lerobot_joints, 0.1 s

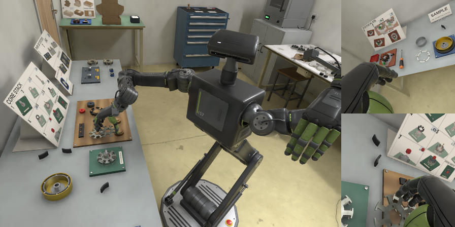R joints 72 57 -65 123 50 -114 102, 446 -298 92, 0 1 -100, 63 -78 -1, 76, tips 15 1 125, 21 91 126, 3 92 125, -13 87 122, -27 89 109. L joints 30 124 17 97 124 -93 15, 282 403 438, 0 0 -100, -100 0 0, 96, tips 15 12 123, 21 -106 124, 4 -106 125, -13 -107 122, -28 -104 102. Torso joints 346. Base. Camera 804 495 774, -57 -60 -56, -76 65 7
{"right_j1.pos": 72.1, "right_j2.pos": 56.9, "right_j3.pos": -65.4, "right_j4.pos": 122.7, "right_j5.pos": 50.1, "right_j6.pos": -114.5, "right_j7.pos": 102.1, "right_grip.pos": 79, "right_thumb_x.pos": 14.9, "right_thumb_y.pos": 0.7, "right_thumb_z.pos": 124.8, "right_index_x.pos": 21.3, "right_index_y.pos": 91.3, "right_index_z.pos": 125.5, "right_middle_x.pos": 3.4, "right_middle_y.pos": 91.9, "right_middle_z.pos": 125.2, "right_ring_x.pos": -12.6, "right_ring_y.pos": 87.3, "right_ring_z.pos": 121.8, "right_little_x.pos": -27.4, "right_little_y.pos": 89.4, "right_little_z.pos": 109.1, "left_j1.pos": 30.4, "left_j2.pos": 123.9, "left_j3.pos": 16.6, "left_j4.pos": 97.4, "left_j5.pos": 124.4, "left_j6.pos": -93.0, "left_j7.pos": 15.4, "left_grip.pos": 100, "left_thumb_x.pos": 15.0, "left_thumb_y.pos": 12.0, "left_thumb_z.pos": 123.1, "left_index_x.pos": 21.1, "left_index_y.pos": -105.6, "left_index_z.pos": 124.2, "left_middle_x.pos": 4.0, "left_middle_y.pos": -106.2, "left_middle_z.pos": 125.3, "left_ring_x.pos": -12.6, "left_ring_y.pos": -106.9, "left_ring_z.pos": 121.5, "left_little_x.pos": -28.2, "left_little_y.pos": -104.4, "left_little_z.pos": 102.2, "t1.pos": 345.5, "forward.pos": 0.0, "left.pos": 0.0, "turn_left.pos": 0.0}

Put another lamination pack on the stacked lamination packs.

{"right_j1.pos": 86.7, "right_j2.pos": 47.7, "right_j3.pos": -82.3, "right_j4.pos": 114.5, "right_j5.pos": 57.3, "right_j6.pos": -115.1, "right_j7.pos": 116.6, "right_grip.pos": 64, "right_thumb_x.pos": 15.7, "right_thumb_y.pos": 15.4, "right_thumb_z.pos": 125.1, "right_index_x.pos": 21.1, "right_index_y.pos": 82.1, "right_index_z.pos": 125.7, "right_middle_x.pos": 3.2, "right_middle_y.pos": 86.5, "right_middle_z.pos": 124.6, "right_ring_x.pos": -12.6, "right_ring_y.pos": 87.3, "right_ring_z.pos": 121.8, "right_little_x.pos": -27.3, "right_little_y.pos": 89.5, "right_little_z.pos": 109.3, "left_j1.pos": 29.9, "left_j2.pos": 124.4, "left_j3.pos": 17.0, "left_j4.pos": 96.6, "left_j5.pos": 124.8, "left_j6.pos": -93.2, "left_j7.pos": 15.1, "left_grip.pos": 100, "left_thumb_x.pos": 15.0, "left_thumb_y.pos": 12.0, "left_thumb_z.pos": 123.1, "left_index_x.pos": 21.1, "left_index_y.pos": -105.6, "left_index_z.pos": 124.2, "left_middle_x.pos": 4.0, "left_middle_y.pos": -106.2, "left_middle_z.pos": 125.3, "left_ring_x.pos": -12.6, "left_ring_y.pos": -106.9, "left_ring_z.pos": 121.5, "left_little_x.pos": -28.2, "left_little_y.pos": -104.4, "left_little_z.pos": 102.2, "t1.pos": 342.1, "forward.pos": 0.0, "left.pos": 0.1, "turn_left.pos": 0.0}
